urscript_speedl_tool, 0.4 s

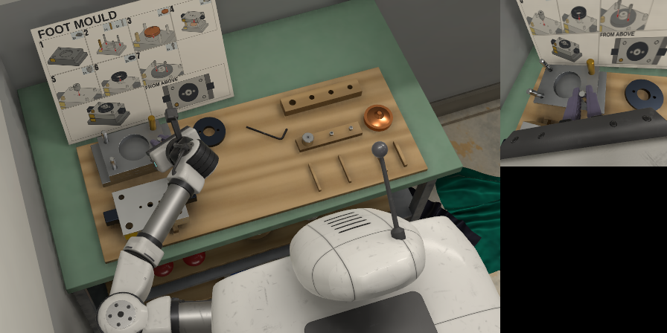R -198 1582 932, -45 68 58, 79 0 61, 11. Base. Camera 1684, 0 88 48, 100 -1 0

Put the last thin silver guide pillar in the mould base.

speedl(in_tool([-0.037, -0.003, 0.032, 0.00, 0.00, 0.00]), a=5)
rq_move(255)
set_base([0.000, 0.000, 0.000])
